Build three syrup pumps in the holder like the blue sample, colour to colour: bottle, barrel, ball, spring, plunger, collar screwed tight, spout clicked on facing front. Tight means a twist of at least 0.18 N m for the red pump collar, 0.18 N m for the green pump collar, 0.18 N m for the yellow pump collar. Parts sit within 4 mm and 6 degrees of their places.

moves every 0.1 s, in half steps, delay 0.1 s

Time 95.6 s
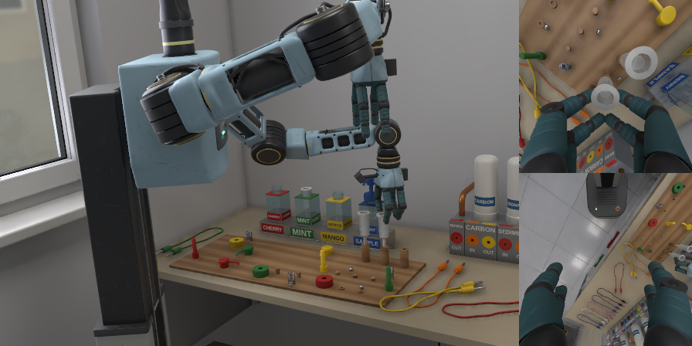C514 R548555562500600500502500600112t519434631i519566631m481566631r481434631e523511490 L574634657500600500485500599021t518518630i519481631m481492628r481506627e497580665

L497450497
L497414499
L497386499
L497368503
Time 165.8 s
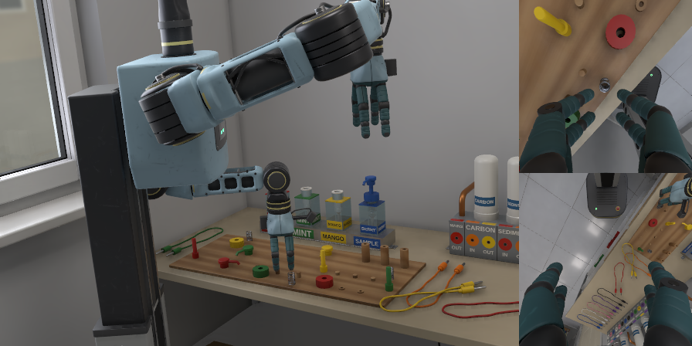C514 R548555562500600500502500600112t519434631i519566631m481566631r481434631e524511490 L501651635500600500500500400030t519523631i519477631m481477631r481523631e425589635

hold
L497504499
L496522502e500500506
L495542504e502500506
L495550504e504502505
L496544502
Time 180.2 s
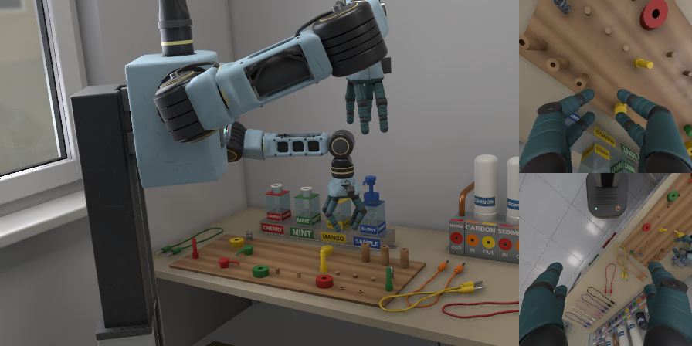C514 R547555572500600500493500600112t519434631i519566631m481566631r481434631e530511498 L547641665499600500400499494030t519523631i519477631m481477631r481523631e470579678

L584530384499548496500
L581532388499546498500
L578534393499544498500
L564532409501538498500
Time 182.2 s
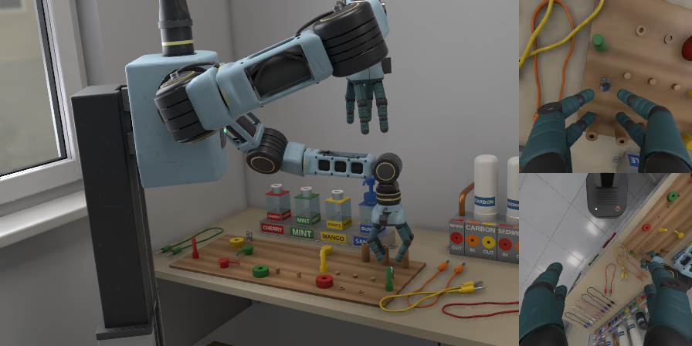C514 R547555572500600500493500600112t519434631i519566631m481566631r481434631e530511498 L569652636500600500407500536030t519523631i519477631m481477631r481523631e496584655

L498520499502500499500
L498540499
L498550499
L498542499
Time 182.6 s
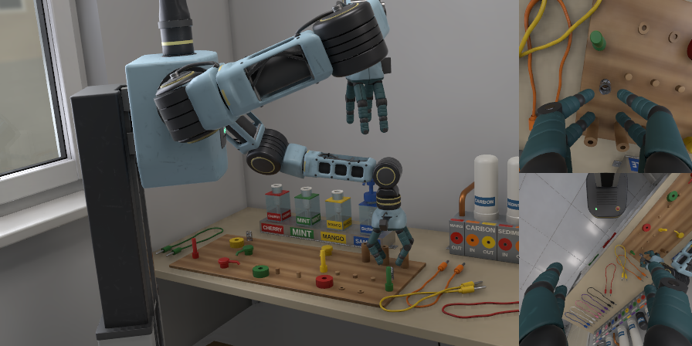C514 R547555572500600500493500600112t519434631i519566631m481566631r481434631e530511498 L569655635500600500407500536030t519523631i519477631m481477631r481523631e496584654

L498526501
hold
L498504499
Lt500495500i500505500m500504500r500495500
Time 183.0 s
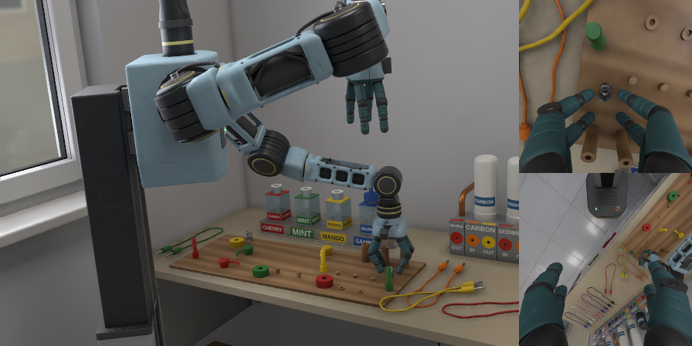C514 R547555572500600500493500600112t519434631i519566631m481566631r481434631e530511498 L569660636500600500407500536030t519523631i519477631m481477631r481523631e497585652

hold
Lt500495500i500505500m500504500
Lt500495500i500505500m500504500r500495500
Lt500495500i500505500m500504500r500495500
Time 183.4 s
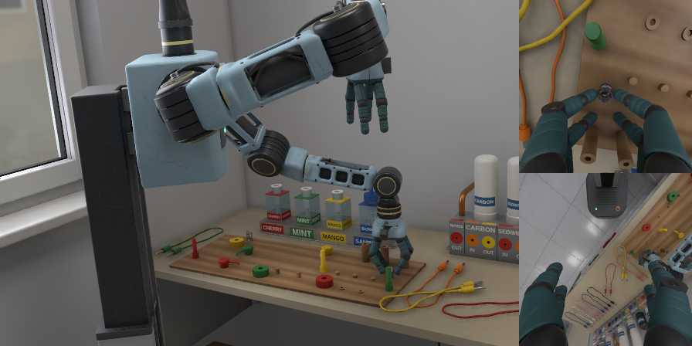C514 R547555572500600500493500600112t519434631i519566631m481566631r481434631e530511498 L569660635500600500407500536020t519518631i519482631m481481631r481519631e496585652

Lt500495500i500505500m500504500r500495500
Lt500500499i500500499m500504500r500495500
Lt500501499i500500499m500504500r500495500
Lm500504500
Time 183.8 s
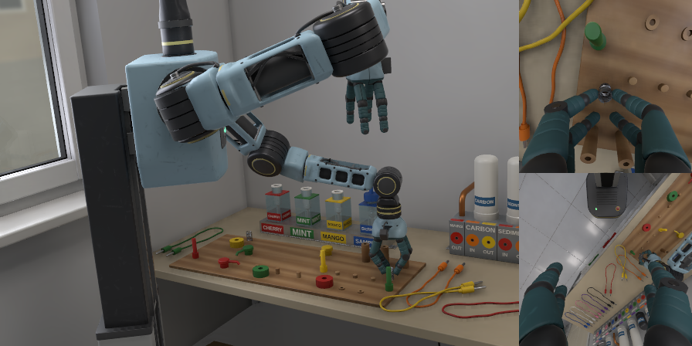C514 R547555572500600500493500600112t519434631i519566631m481566631r481434631e530511498 L569660635500600500407500536017t519516631i519483631m481485631r481513631e496585652

Lm500504500
Lt500497500i500505499m500503499r500497499
Lt500494498i500510497m500507497r500493496
Lt500491497i500514495m500510495r500489494
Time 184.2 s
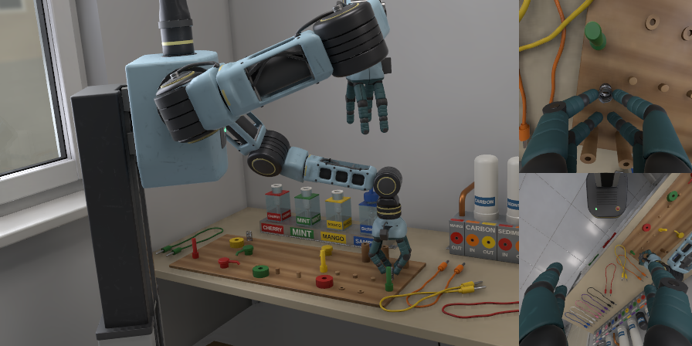C514 R547555572500600500493500600112t519434631i519566631m481566631r481434631e530511498 L569660635500600500407500536016t519516631i519484631m481489630r481510631e496585652

Li500512495
Lt500492497i500513495r500493497
hold
hold
L498462501
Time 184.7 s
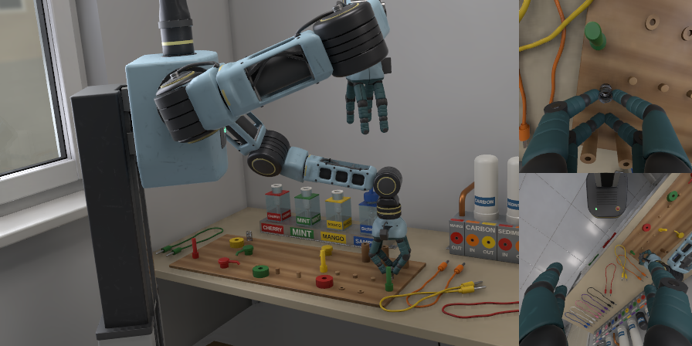C514 R547555572500600500493500600112t519434631i519566631m481566631r481434631e530511498 L569660635500600500407500536014t519515630i519485630m481493628r481505628e496585652

L495426504502500499500
L487392519506500498500
L474378537508500498500
L458380561510500497500
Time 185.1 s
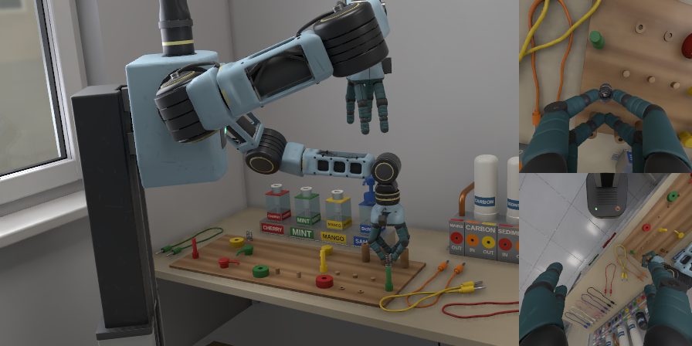C514 R547555572500600500493500600112t519434631i519566631m481566631r481434631e530511498 L568649637501600502407500536014t519515630i519485630m481493628r481505628e495584656

L447388581510500497500
L437402596510500497500
L436418599510500497500
L452444575508500500500
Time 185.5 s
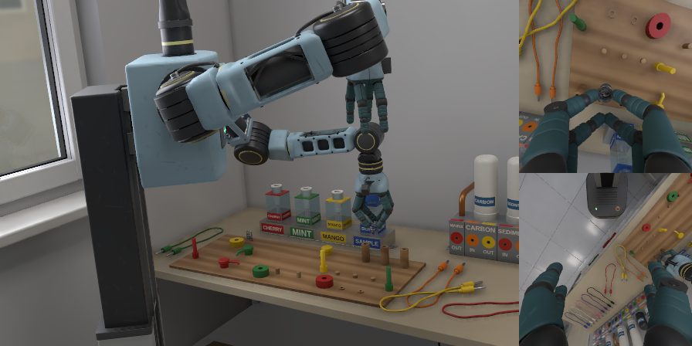C514 R547555572500600500493500600112t519434631i519566631m481566631r481434631e530511498 L560632650504600507407501536014t519515630i519485630m481493628r481505628e487581669

L471470542
hold
hold
hold
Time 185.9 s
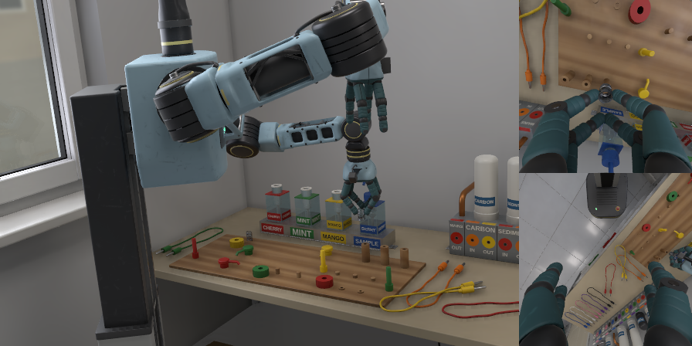C514 R547555572500600500493500600112t519434631i519566631m481566631r481434631e530511498 L556627657504599509407500536014t519515630i519485630m481493628r481505628e481577676

hold
hold
Le499520484
Le497534470
